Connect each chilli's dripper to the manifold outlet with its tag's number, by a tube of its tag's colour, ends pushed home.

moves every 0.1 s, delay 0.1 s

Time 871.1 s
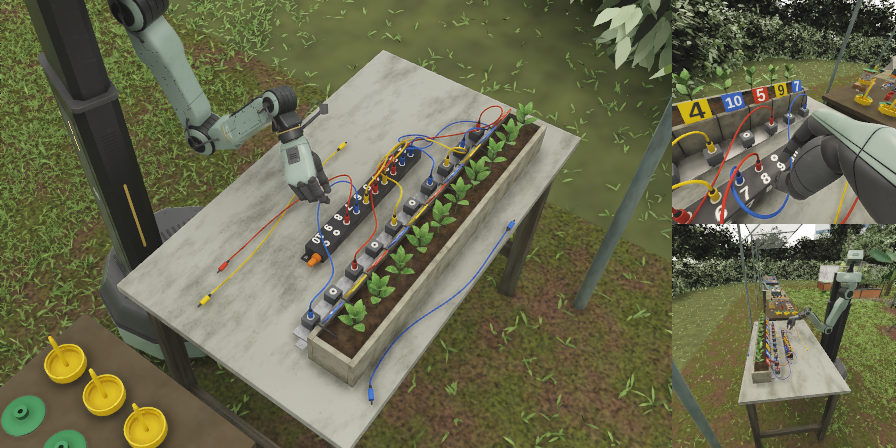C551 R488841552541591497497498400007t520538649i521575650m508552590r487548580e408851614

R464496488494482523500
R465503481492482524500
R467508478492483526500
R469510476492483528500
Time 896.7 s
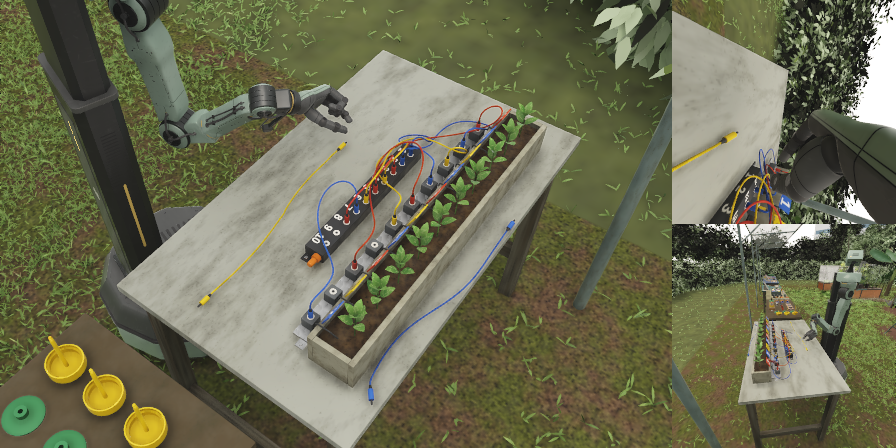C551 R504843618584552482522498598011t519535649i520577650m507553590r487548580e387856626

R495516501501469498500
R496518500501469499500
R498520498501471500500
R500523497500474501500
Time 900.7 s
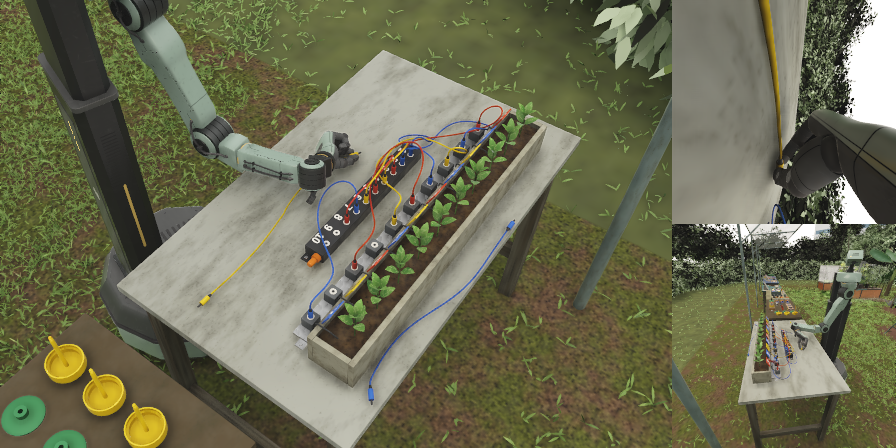C551 R511869612576550542454496589000t519545647i521572650m508553584r487548575e413847608

R500501500i502489497m500500496r500501497
R500498500m500500496r500501497
R500495500
R500489500i501492497m500500497r500501497
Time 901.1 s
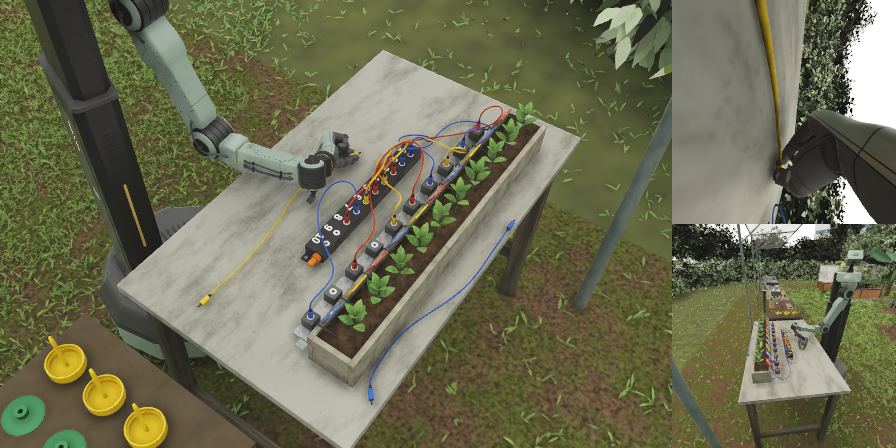C551 R511868611576551541454497589000t519544648i522570650m508553579r487549571e413848608

R500485500t501503499i501495499m500501498
R500483500i500496499m500501500r500501499
R500484500m500500502r500500501
R500490500i500496499r500500502
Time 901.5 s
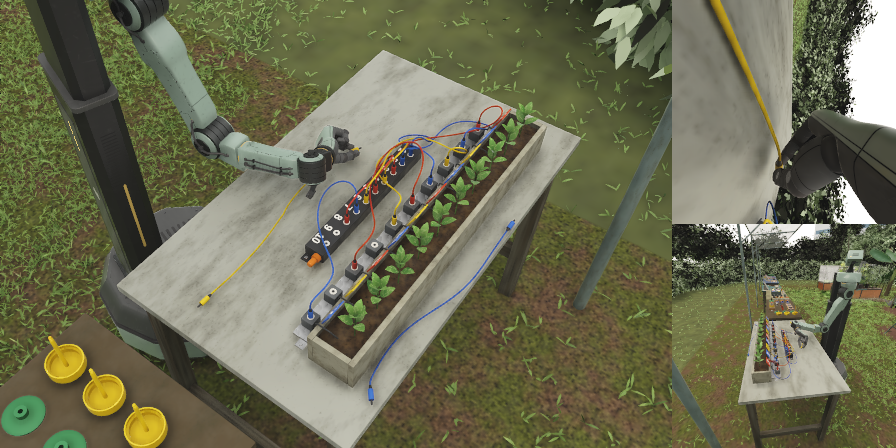C551 R511861611576551541454497589000t519543648i521571650m508553577r487550569e414847607

Rm500500502r500500502
hold
hold
R492489494500501500500i501495498
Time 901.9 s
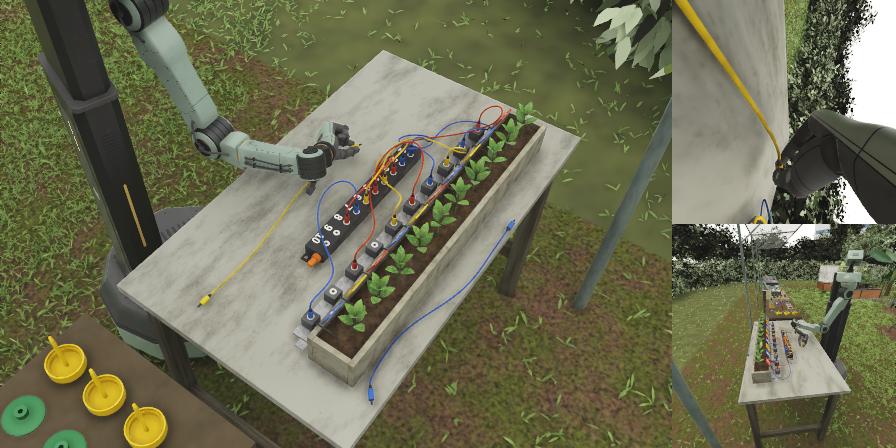C551 R511860611576551541454497589000t520543648i521571650m508553580r487550571e414847607

R484479489500504500500t501505499
R483479490500512500500i501494498m500500499r500500499
R485483494499520500500t501507498i501493498m500500498
R485484496499526501500t501508498i501492498m500500497r500501498
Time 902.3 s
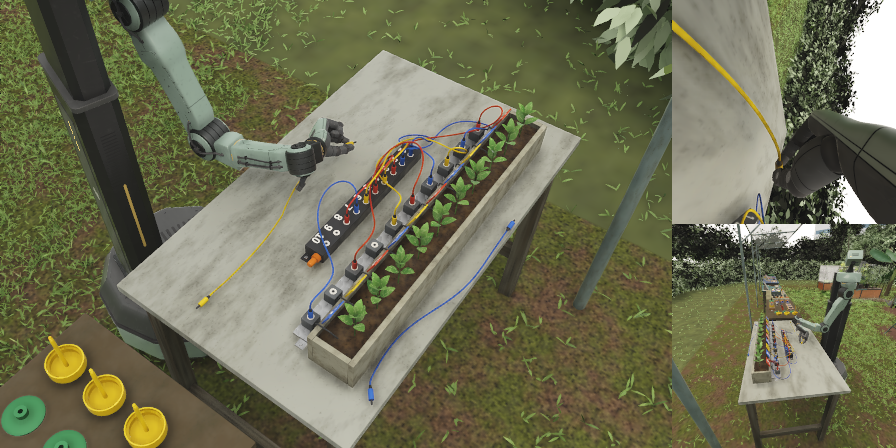C551 R504851607582551527470498596000t520543648i522570650m508553579r487550570e405851610

R485483496500529501500t501510497i501491497r500501498
R486482494500530502500t501511497i502489497r500501498
R487483492500531503500t501511496i502488496m500501499
R487484490501531504500
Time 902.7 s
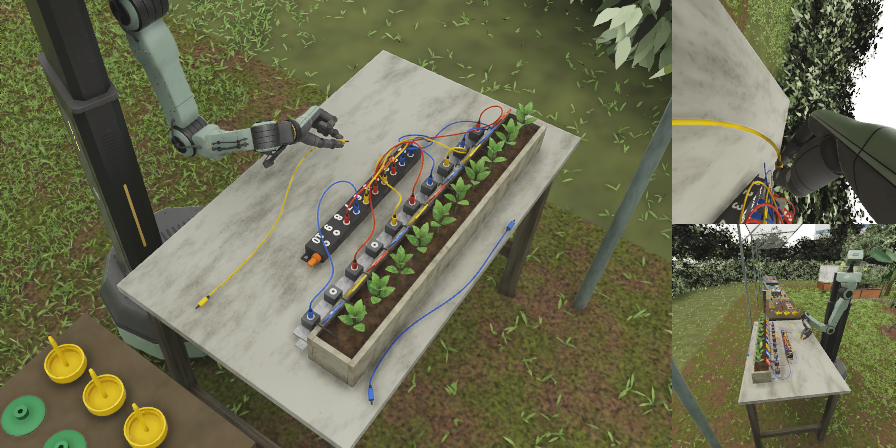C551 R499845603584554493510498599000t520544648i522570650m508553577r486551568e391856621

R488485489501531504500r500500499
R489487487502531505500m500500499
R490489485503531506500
R492490482504531506500t501510497i501490497
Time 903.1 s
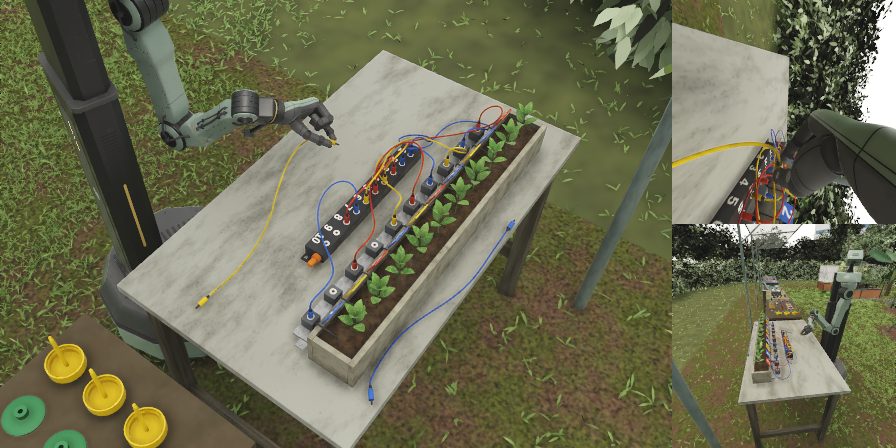C551 R492838595563562454560498580000t520544648i522570650m508554576r486552567e385857626

R493492481505530506500t502512497i502489497
R493493479507530506500t501510497i501490497
R494495478508530506500t501512496i502488496
R495496477510530505500
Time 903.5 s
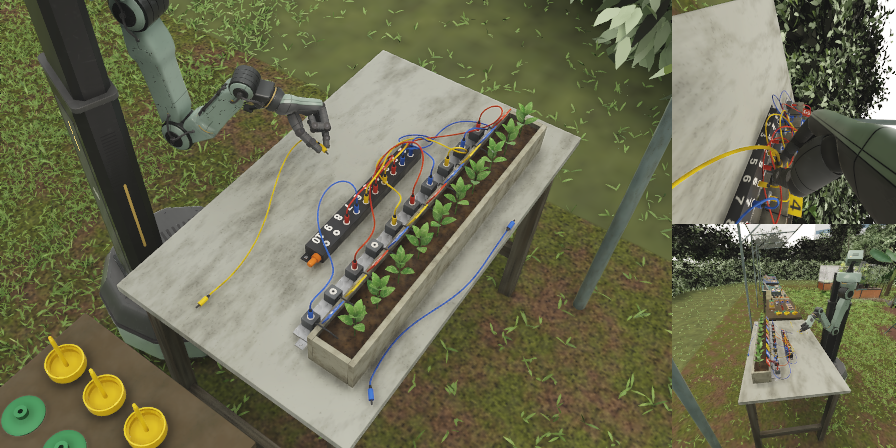C551 R488835586536571439587498549000t520544648i521570650m509554576r486552567e392856625

R495497476511530505500
R495497474512530504500
R495497474513529502500
R494497473513529501500
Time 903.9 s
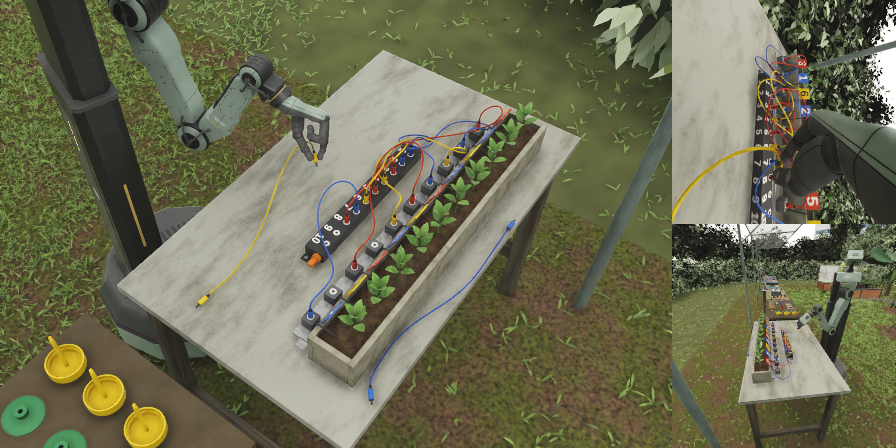C551 R484834575504583444600498505000t519544648i521570650m509554576r486552567e405852620

R493497473514529499500
R493497472514528496500
R493498471513527493500
R495499471512526490500t502510497i502490497
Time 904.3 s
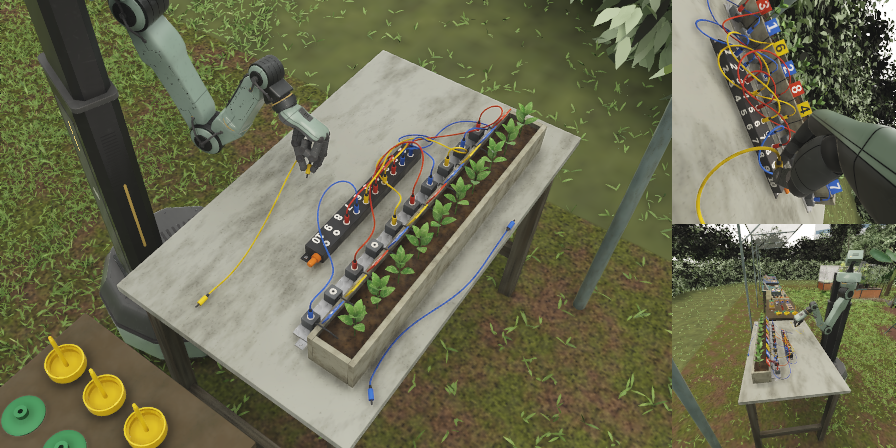C551 R480833564488593466592497462000t519544648i521570650m509554576r486552567e413848612

R497501472511525488500t502511496i502489496
R501502472512525487500
R505504473514526488500
R509506475515526489500t501510497i501490497
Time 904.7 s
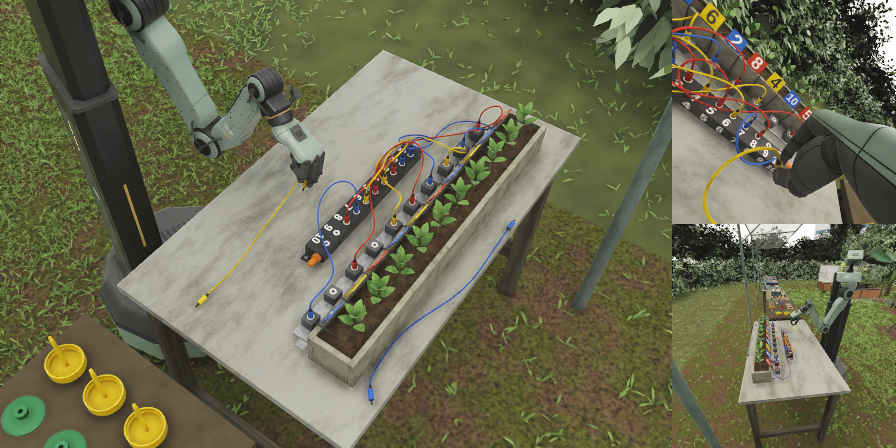C551 R481835551499600492565495424000t520544648i522570650m509554576r486552567e414846605

R512508477514526489500t502511497i502489497
R513509480511525487500
R515509484508525483500i502488496
R515511487506525481500
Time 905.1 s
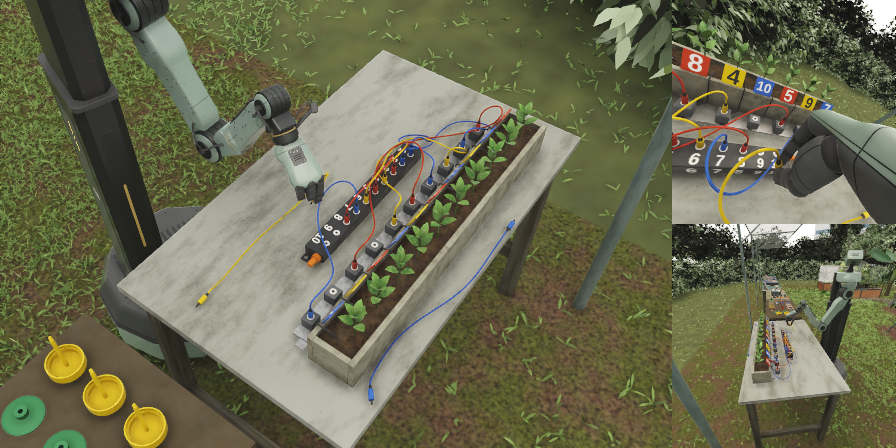C551 R486838543516599507536501407000t520544648i522570650m509554576r486552567e415845602

R514513489504525480500
R515515490501524480500
R515520491500521482500
R512522493499516486500
